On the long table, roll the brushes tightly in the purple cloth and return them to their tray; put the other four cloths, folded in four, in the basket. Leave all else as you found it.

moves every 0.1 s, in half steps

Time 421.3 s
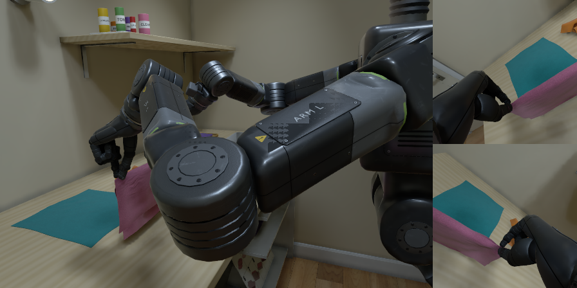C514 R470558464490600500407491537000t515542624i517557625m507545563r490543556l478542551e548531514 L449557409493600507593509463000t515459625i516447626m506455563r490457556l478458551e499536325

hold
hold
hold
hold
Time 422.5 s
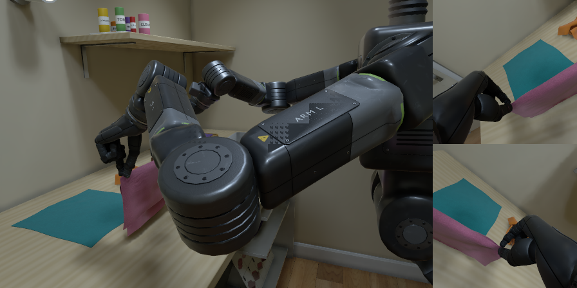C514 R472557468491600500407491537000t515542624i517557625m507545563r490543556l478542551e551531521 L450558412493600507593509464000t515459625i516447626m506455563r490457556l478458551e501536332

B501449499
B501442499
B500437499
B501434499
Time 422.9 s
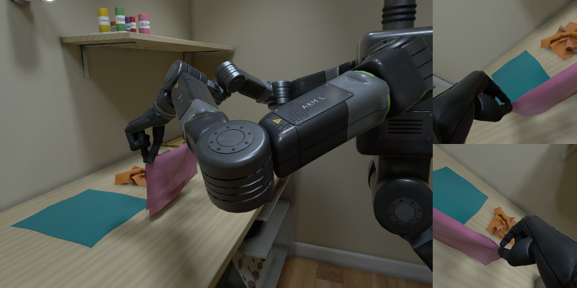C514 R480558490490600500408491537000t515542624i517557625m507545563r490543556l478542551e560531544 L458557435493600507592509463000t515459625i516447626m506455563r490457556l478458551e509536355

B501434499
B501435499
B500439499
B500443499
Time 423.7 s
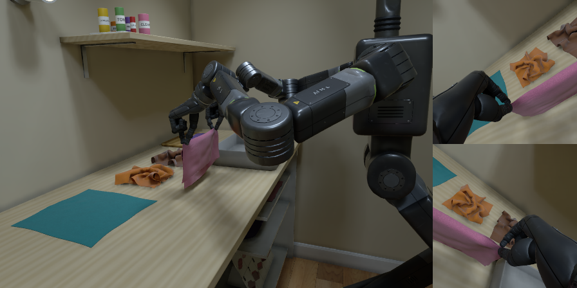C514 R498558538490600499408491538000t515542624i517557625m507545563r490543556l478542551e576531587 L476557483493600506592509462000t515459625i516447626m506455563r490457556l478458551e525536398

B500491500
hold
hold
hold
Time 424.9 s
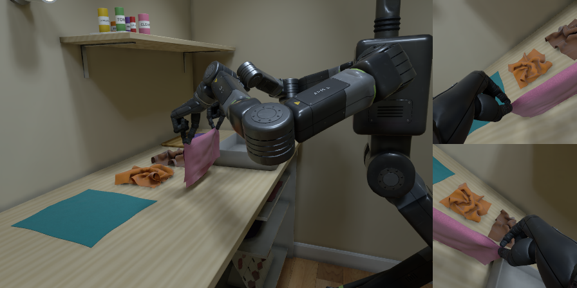C514 R499558539490600500408491538000t515542624i517557625m507545563r490543556l478542551e577531589 L477557484493600507592509463000t515459625i516447626m506455563r490457556l478458551e526536400

hold
hold
R517498493 L518498492
R532498484 L532498484
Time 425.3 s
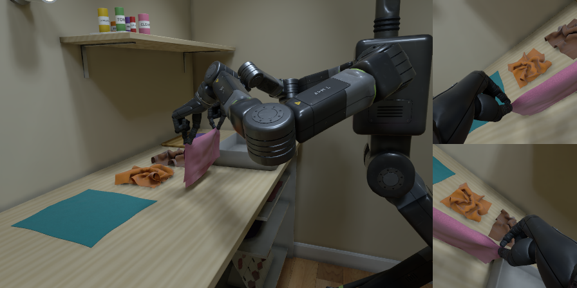C514 R501558538490600500408491538000t515542624i517557625m507545563r490543556l478542551e577531589 L479558484493600507592509462000t515459625i516447626m506455563r490457556l478458551e527536399

R544500476499500498500 L542498477499500498500
R548498475 L546498476
R552500473 L552500473
R555500472499500498500 L555500472499500498500
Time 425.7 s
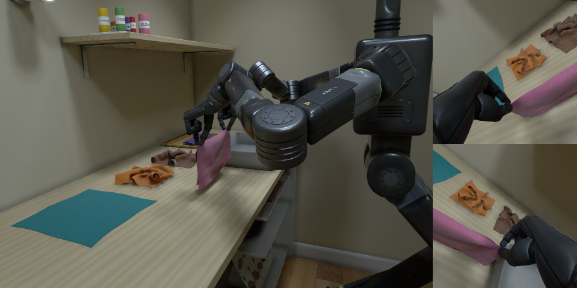C514 R510558533491600500408492538000t515542624i517557625m507545563r490543556l478542551e578533589 L488558478494600507592508463000t515459625i516447626m506455563r490457556l478458551e530535393

R558502468 L558500468
R560500467e498504494 L560500467
R558500468499500498500 L560500467497500499500
R556500469 L559500470497500497500
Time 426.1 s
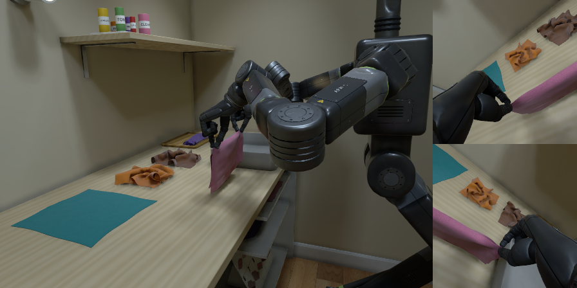C514 R520558527491600499408492538000t515542624i517557625m507545563r490543556l478542551e578535588 L498558472494600506592508463000t515459625i516447626m506455563r490457556l478458551e535534385

R553500471498500496500e491494493 L553500472
R550500474e488478498 L548500475
R545500478e487470499 L545500478499500498500
R538502481e488472498 L538500481
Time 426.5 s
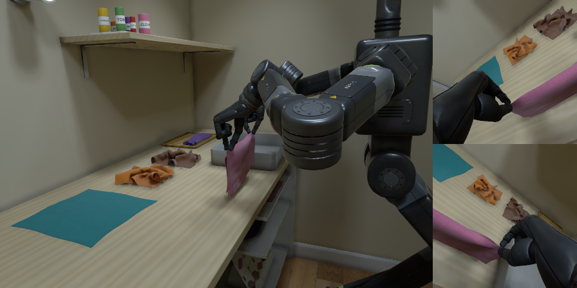C514 R531559521493600499408494538000t515542624i517557625m507545563r490543556l478542551e576532587 L509559466496600505593506463000t515459625i516447626m506455563r490457556l478458551e540531378

R518508492e494476502 L518508492
R497514503e501482506 L497516503
R485520511501500497500e502486510 L484520509
R481522512e504492509 L482522510
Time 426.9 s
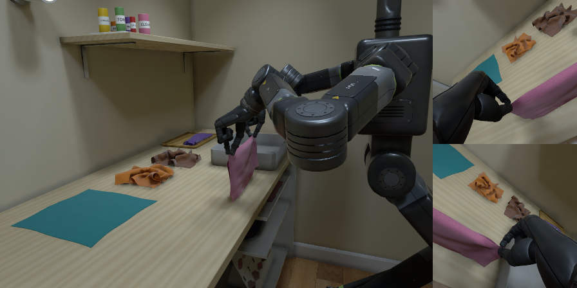C514 R531562521494600499408494538000t515542624i517557625m507545563r490543556l478542551e576528588 L509562466496600505593506463000t515459625i516447626m506455563r490457556l478458551e541531377

R481522511e505498507 L481520511
R480522509 L481520511500500500500
R481522511497500499500 L479522511
R479522511 L477522512499500498500
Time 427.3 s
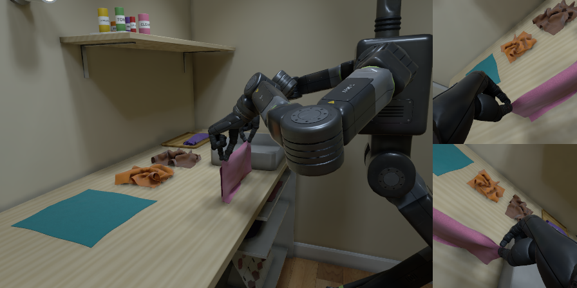C514 R526567523495600498408496538000t515542624i517557625m507545563r490543556l478542551e577529589 L504567468497600505593505463000t515459625i516447626m506455563r490457556l478458551e541534379

R475524513 L478524514
R474526516 L475524513
R474526516499500498500 L473526514
R473526514 L471526515499500498500
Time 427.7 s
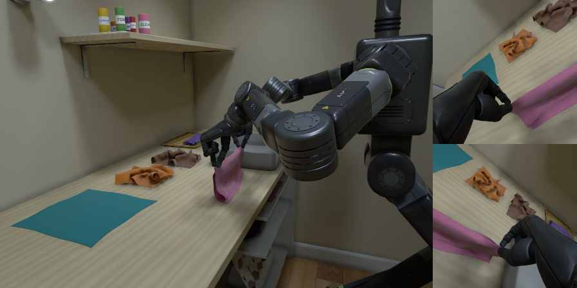C514 R521572525495600498408497538000t515542624i517557625m507545563r490543556l478542551e578531590 L499572470498600504593504463000t515459625i516447626m506455563r490457556l478458551e539537382

R471528515 L471528515
R470530515499498498500 L470528515499498498500
R470530517 L470528515
R472528516499500498500 L470528517499500498500e487510521
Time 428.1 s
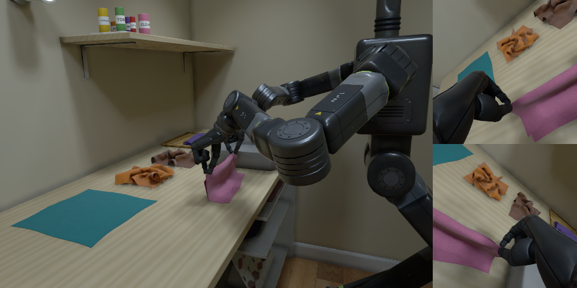C514 R514579528497600498407499537000t515542624i517557625m507545563r490543556l478542551e579533590 L492579474500600504593502463000t515459625i516447626m506455563r490457556l478458551e537541386

R472528516 L471528515
R471528515497500499500 L471528515499500498500
R471528515 L471526515
R471526515 L472526516
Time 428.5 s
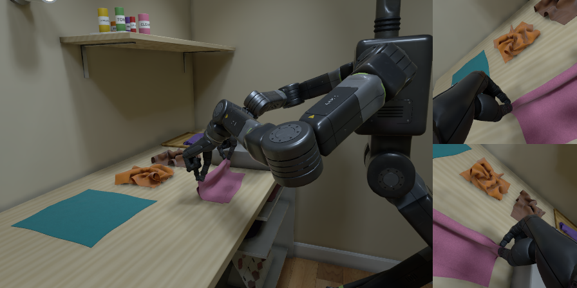C514 R508585531499600496407500537000t515542624i517557625m507545563r490543556l478542551e579536589 L485585476501600503593500463000t515459625i516447626m506455563r490457556l478458551e535543391

R471524515500500500500 L471524515
R471522515 L473522514
R473522514 L473520514
R475520513 L475520513
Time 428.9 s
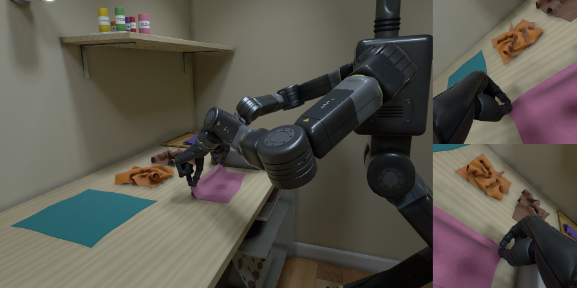C514 R502590534499600496407500537000t515542624i517557625m507545563r490543556l478542551e578537587 L479590479501600503593500463000t515459625i516447626m506455563r490457556l478458551e534546395

R478518514 L477518512
R478518514 L477516512
R477516512 L477514512
R479514511 L479514511
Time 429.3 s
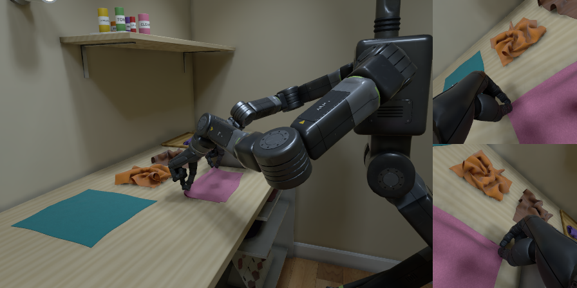C514 R497594536499600496407500537000t515542624i517557625m507545563r490543556l478542551e577539585 L474594481501600503593500463000t515459625i516447626m506455563r490457556l478458551e533548399

R479510511 L479512511
R481508511 L481508511
R488504507 L488504507
hold
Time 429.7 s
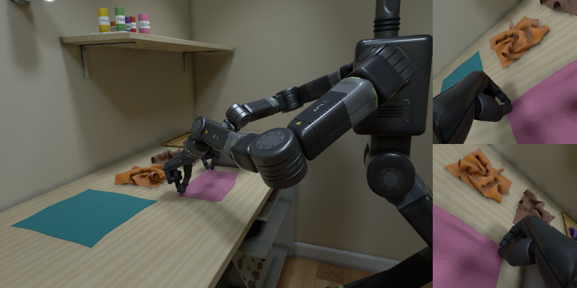C514 R493596538499600496407500537000t515542624i517557625m507545563r490543556l478542551e576539583 L471596483501600503593500463000t515459625i516447626m506455563r490457556l478458551e531549403

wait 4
L502496499
hold
L502496499
hold
hold
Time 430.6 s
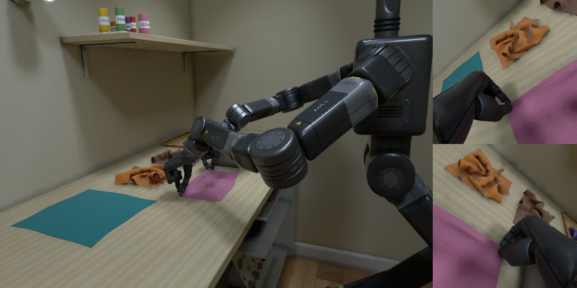C514 R493596538499600496407500537000t515542624i517557625m507545563r490543556l478542551e576539583 L471596483501600503593500463000t515459625i516447626m506455563r490457556l478458551e532549403

R499498503t503523490i503480491m500500501r500500501l500499501 L500496500t503476489i506527487r500500501l500500501
R497496503t501504497i500496497m500500502r500499504l501498502 L497496503t501495496i502507496m500501504r500502503l501501503
R493492505t501482501i499515501m500500506r500498508l501499505 L493492505t500517500i499484500m500501508r500501505l501502507
R492490506t501474501i499521501m500499506r500499505l501499505 L490490507t500525500i499475499m500500507r500502505l500502505
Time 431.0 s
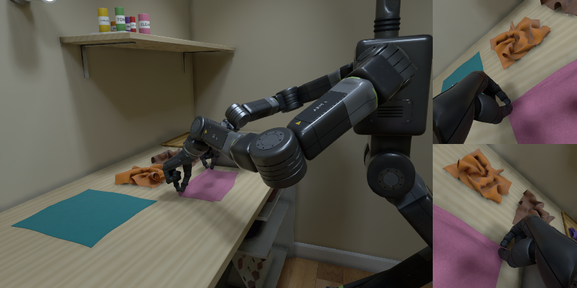C514 R492596538499600496407500537000t515539623i516559624m507545565r490541560l478540553e576539583 L470596483501600503593500463000t516462623i517446625m506456567r490458559l479460554e531549403

R490484507t501474501i499521502l500499503 L488484507t499526501i498474500m500500506
R489478505t500487499i499510500m499500505r500500502l500500502 L490478507500502500500t500513500i499487500m500501504r500500502l500500502
R493468505500492500500m500500505l500500502 L498470505498510501500t500504500m500501503r500500502
R499464503500484500500r500500502 L505464502498518501500r500500502l501500502
